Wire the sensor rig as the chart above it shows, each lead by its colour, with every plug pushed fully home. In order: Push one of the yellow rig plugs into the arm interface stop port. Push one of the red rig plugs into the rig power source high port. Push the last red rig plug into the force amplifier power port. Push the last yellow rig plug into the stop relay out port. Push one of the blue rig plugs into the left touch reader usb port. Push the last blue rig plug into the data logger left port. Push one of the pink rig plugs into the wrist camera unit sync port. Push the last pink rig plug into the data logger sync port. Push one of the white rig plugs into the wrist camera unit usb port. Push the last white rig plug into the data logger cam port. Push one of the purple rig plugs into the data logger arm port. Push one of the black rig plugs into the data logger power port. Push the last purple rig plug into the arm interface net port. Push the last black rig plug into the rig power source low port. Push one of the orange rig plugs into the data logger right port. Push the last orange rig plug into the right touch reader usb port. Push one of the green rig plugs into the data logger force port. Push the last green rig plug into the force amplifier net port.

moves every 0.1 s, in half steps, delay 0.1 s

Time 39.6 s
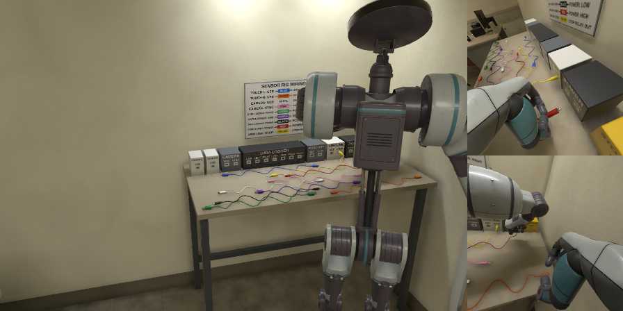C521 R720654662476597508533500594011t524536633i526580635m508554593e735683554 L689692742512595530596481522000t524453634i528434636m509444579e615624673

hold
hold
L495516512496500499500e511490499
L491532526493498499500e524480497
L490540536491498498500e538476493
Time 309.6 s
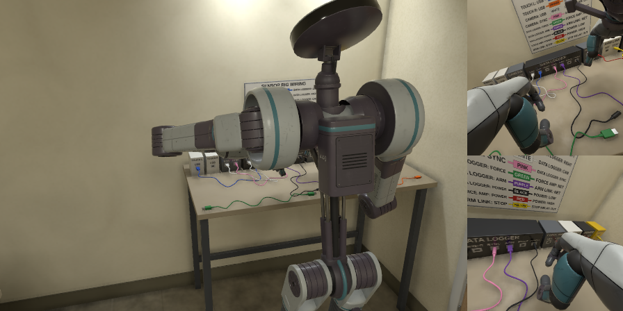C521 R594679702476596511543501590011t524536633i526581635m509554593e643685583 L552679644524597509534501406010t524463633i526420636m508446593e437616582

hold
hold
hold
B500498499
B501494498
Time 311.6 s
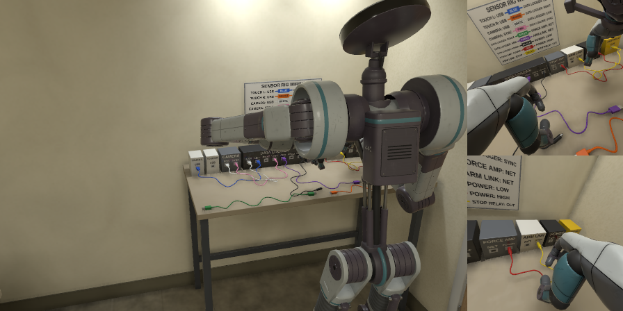C521 R650679715477597513550500587011t524536633i526581635m509554593e688685593 L603679661525597507526501403010t524463633i526420636m508446593e483616608

B507463490
B506466490
B506468491
B505471492
B505474493
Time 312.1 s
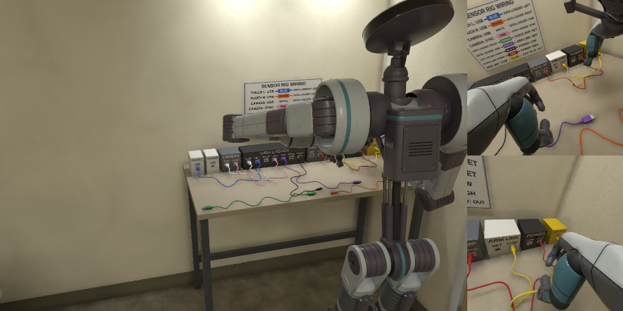C521 R675679720478597514553500585011t524536633i526581635m509554593e708685596 L626679667525597506523501403010t524463633i526420636m508446593e504616618

B504478494
B503481495
B502486496
B502490497
hold
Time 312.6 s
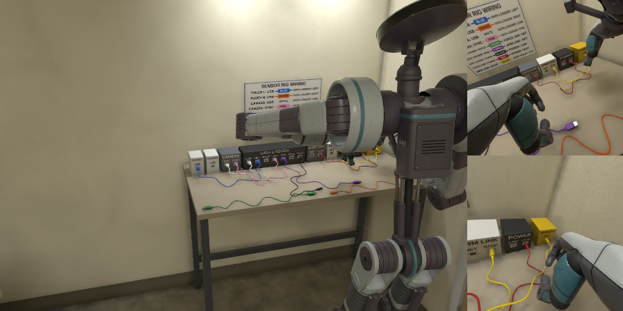C521 R689679722478597514555500584011t524536633i526581635m509554593e720685597 L640679670525597506521501402010t524463633i526420636m508446593e517616624

hold
hold
hold
hold
hold
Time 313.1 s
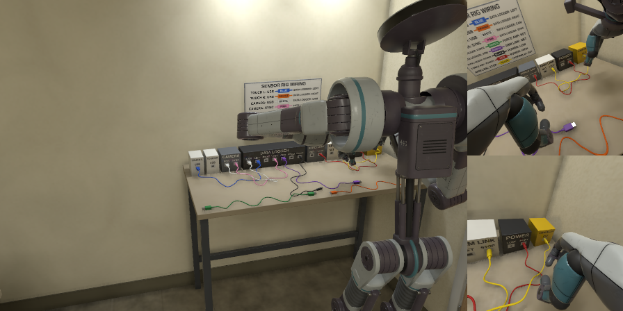C521 R690679722478597514555500584011t524536633i526581635m509554593e721685598 L640679670525597506520501402010t524463633i526420636m508446593e518616625

L504528501
L504556501
L504576501e512538495
L505574504e512534495
L506566502e512532495
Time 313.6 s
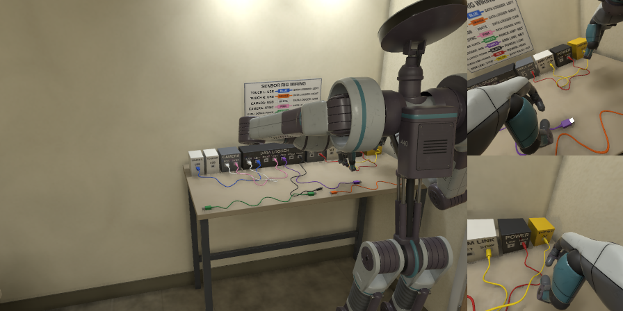C521 R691679722478597514555500584011t524536633i526581635m509554593e722685598 L641688671525597505520500402010t524463633i526420636m508446593e520621624

L506552500e509528492
L503528500
hold
hold
hold
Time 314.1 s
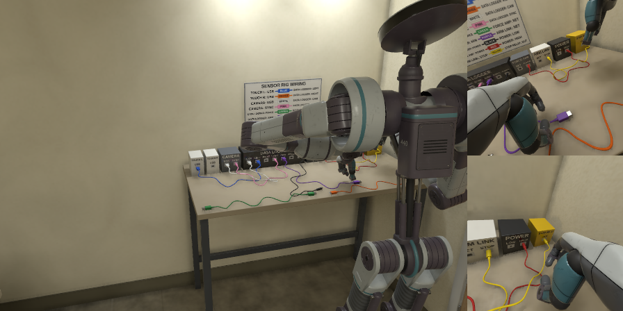C521 R691678722478597514555500584011t524536633i526581635m509554593e722685598 L643699671525597506520501402010t524463633i526420636m508446593e522626623

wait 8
L499500502
hold
hold
hold
L513510500
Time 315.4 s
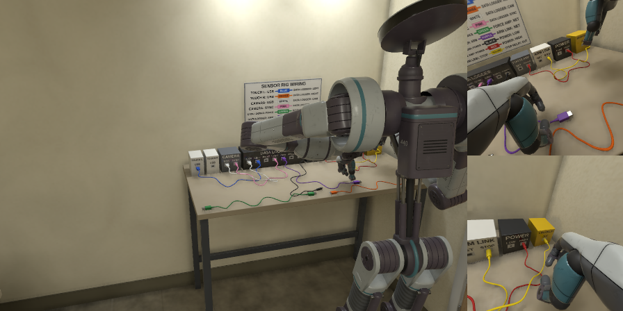C521 R691679722478597514555500584011t524536633i526581635m509554593e722685598 L642699671525597506520501402010t524463633i526420636m508446593e521626623

L524522502
L529532504498502499500
L524532502
L513530503e516512506
L506522500
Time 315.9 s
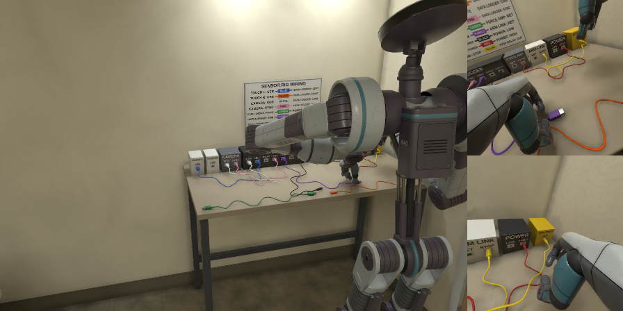C521 R691679722478597514555500584011t524536633i526581635m509554593e722685598 L648705672526597505519500402010t524463633i526420636m508446593e526630624

L500512500
hold
hold
hold
Lt500497500i500502500
Lt500493500i501505500
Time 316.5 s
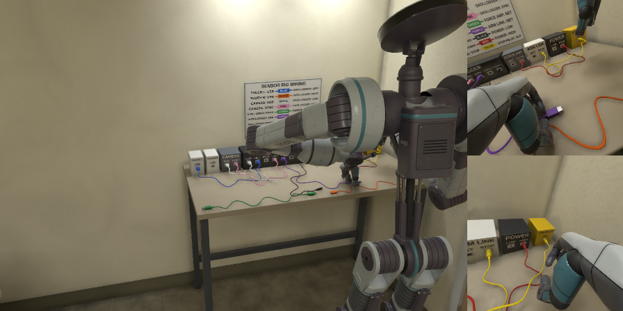C521 R691679722478597514555500584011t524536633i526581635m509554593e722685598 L648707672526596505520500402010t524463633i526420636m508446593e527631624

Lt500494500i501505500
Li501505500
Li501505500
Lt500499500i500505500
Lt500498500i500505500
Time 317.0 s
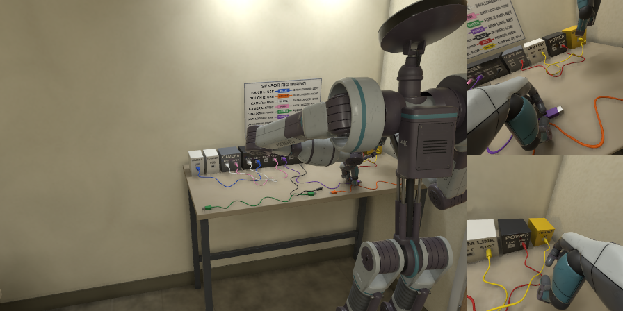C521 R691679722478597514555500584011t524536633i526581635m509554593e722685598 L648707672526596505520500402000t524457633i527427636m508446593e527631624

Lt500497500i500505500
Lt500496500i501505500
Lt500496500i501505499
Lt500496500i501505499
Lt500499499i500502499
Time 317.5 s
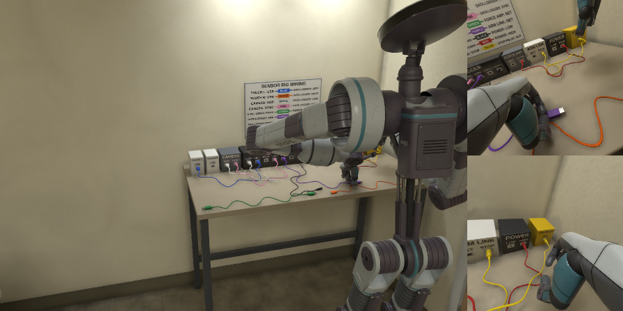C521 R691679722478597514555500584011t524536633i526581635m509554593e722685598 L648707672526596505520500402000t524453634i528434636m508446593e527631624

Lt500496497i500505497m500500498
Lt501493496i501508496m500501496
Lt501491496i502508496
Lm500500496
Lm500500496
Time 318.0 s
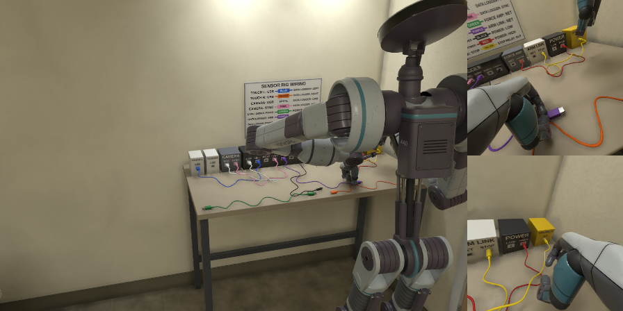C521 R691679722478597514555500584011t524536633i526581635m509554593e722685598 L648707672526596505520500402000t524454634i528434636m508446589e527631624

Lm500500496
Li501509495m500500496
hold
Lm500500496
hold
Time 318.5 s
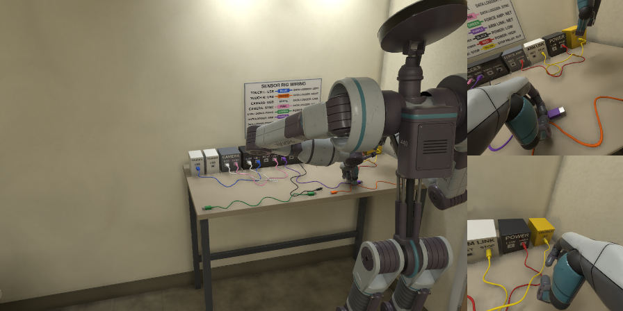C521 R691679722478597514555500584011t524536633i526581635m509554593e722685598 L648707672526596505520500402000t524453634i528434636m508446584e527631624

Lm501500496
hold
Lm500499498
R500496500 L499498502
R500476500504500501500 L499484504
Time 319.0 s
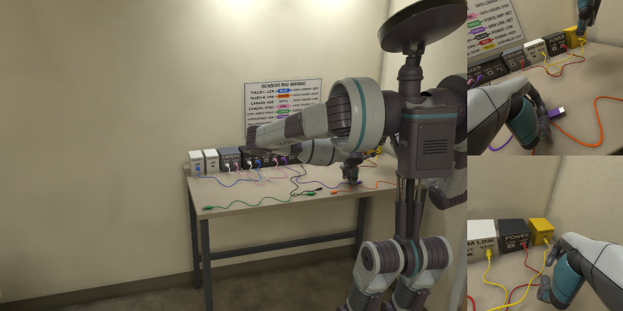C521 R691679722478597514555500584011t524536633i526581635m509554593e722685598 L648707672526596505520500402000t524453634i528434636m509445579e527631624

R500450500510500501500 L498468509500496500500
R501424498514500502500 L494456519500486500500
R500412497517500502500 L491454526500476500500e514486515
R501404498518500500500 L487454536499470502500e520486520
R501400498520500501500 L485452545499466502500e524488521
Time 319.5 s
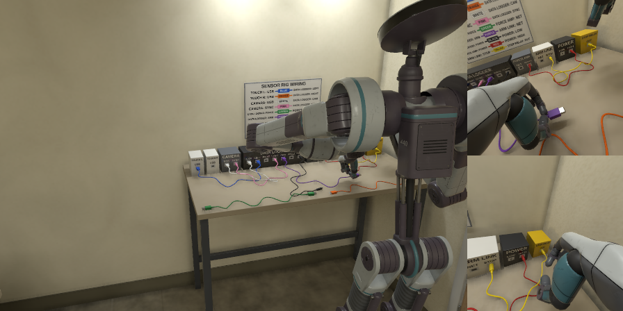C521 R691662722477594525555491583011t524536633i526581635m509554593e722684600 L646698676526596508531500405000t524453634i528434636m509445579e527629626

R501400498519498503500 L484460549499462502500e528494519
R500398500519498503500 L484466549502462501500e533498520
R500404500517500502500 L484476549502462501500e534502519
R501414498517500502500 L482488548502462501500e535506517
R501424498516500500500 L483492551502462501500e538508517
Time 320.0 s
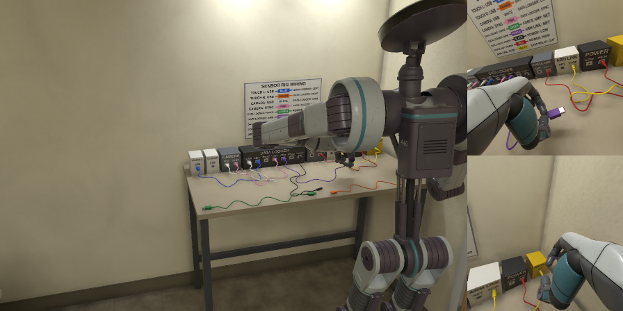C521 R691637722476589540555479581011t524536633i526581635m509554593e722679606 L642689689522596515560499420000t524453634i528434636m509445579e534627630

R501440498513500500500 L483494551500464503500e538508517
R500468500 L484494549499464502500e541508517
L484490549502462501500e541506517
L484484547502464501500e539502515
L486484541502468501500e537500516
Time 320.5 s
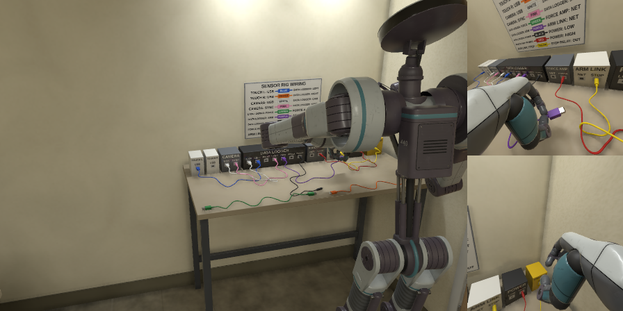C521 R691626722476585546555473579011t524536633i526581635m509554593e723677611 L637687702515597521583499444000t524453634i528434636m509445579e543629634

L488480535502472501500
L492484528502478501500
L496492517500488500500
hold
hold
